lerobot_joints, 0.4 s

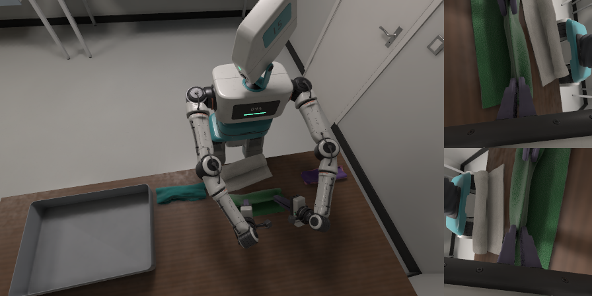R joints 81 3 -111 29 137 -104 -59, 446 -64 842, -68 26 -69, 72 0 -70, 9. L joints 80 9 -106 35 132 -104 -58, 449 94 843, -66 -26 -70, -73 -1 69, 5. Torso joints 346. Base. Camera 718 -305 1888, -49 15 -86, 19 98 6
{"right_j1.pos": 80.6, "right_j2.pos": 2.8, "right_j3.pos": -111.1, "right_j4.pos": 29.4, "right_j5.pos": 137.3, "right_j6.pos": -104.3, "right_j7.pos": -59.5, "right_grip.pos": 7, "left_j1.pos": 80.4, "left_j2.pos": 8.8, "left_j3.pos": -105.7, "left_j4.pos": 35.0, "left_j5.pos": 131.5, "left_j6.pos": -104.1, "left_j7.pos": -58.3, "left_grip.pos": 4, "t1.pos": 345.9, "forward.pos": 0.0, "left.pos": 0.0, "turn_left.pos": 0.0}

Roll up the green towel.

{"right_j1.pos": 81.0, "right_j2.pos": 4.3, "right_j3.pos": -110.9, "right_j4.pos": 32.7, "right_j5.pos": 137.4, "right_j6.pos": -103.0, "right_j7.pos": -58.2, "right_grip.pos": 19, "left_j1.pos": 81.5, "left_j2.pos": 9.9, "left_j3.pos": -108.3, "left_j4.pos": 37.8, "left_j5.pos": 134.1, "left_j6.pos": -102.5, "left_j7.pos": -57.7, "left_grip.pos": 11, "t1.pos": 346.5, "forward.pos": 0.0, "left.pos": 0.0, "turn_left.pos": 0.0}
